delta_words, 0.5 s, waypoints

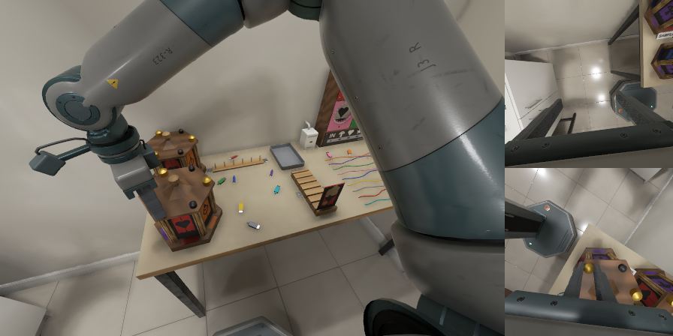R -221 353 245, 0 100 0, -62 0 78, 24. L -624 232 158, 0 100 0, 96 0 28, 128. Base. Head -16 42. Camera 527, 0 67 74, 100 0 0

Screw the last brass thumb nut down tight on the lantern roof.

R away 1 ccw 1 open 10 L right 0 tipaway 0 B500500500
